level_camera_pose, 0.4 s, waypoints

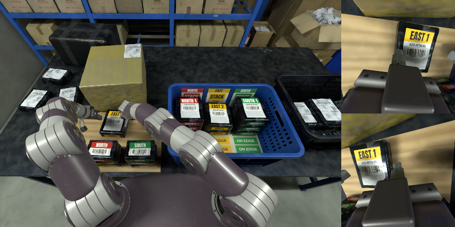R -227 793 517, -14 92 37, 99 14 1, 0. L -420 794 517, 20 91 36, 98 -17 -12, 0. Base. Head 0 55. Camera 898, 1 82 57, 100 -1 0
R443698379486592537599514501000 L395699379520591536598483488000 B500500500 E500500

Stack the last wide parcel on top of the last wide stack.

R445698379485591538599515503000 L397698379520591536598484488000 B500515500
